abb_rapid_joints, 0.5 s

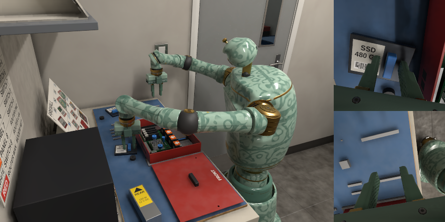R joints 108 44 -76 96 147 -137 -5, 532 -232 128, 0 -1 -100, -94 -35 0, 35. L joints 109 17 -98 55 -116 107 -80, 653 149 36, 0 1 -100, -99 -11 0, 32. Torso joints 224. Base. Camera 503 1087 703, -2 -89 -46, -100 2 1
T_ROB_R: MoveAbsJ [108.4,43.6,-76.0,96.3,147.0,-136.5,-5.0], vmax, fine, tool0;
T_ROB_R: g_MoveTo 34.7;
T_ROB_L: MoveAbsJ [109.4,16.7,-98.0,55.4,-116.1,107.4,-79.6], vmax, fine, tool0;
T_ROB_L: g_MoveTo 31.7;
Set_torso [223.7];
Set_base [0.0,0.0,0.0];

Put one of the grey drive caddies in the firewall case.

T_ROB_L: MoveAbsJ [109.8,17.1,-97.8,56.5,-116.2,107.3,-78.9], vmax, fine, tool0;
T_ROB_L: g_MoveTo 0.0;
Set_base [0.1,0.0,0.0];
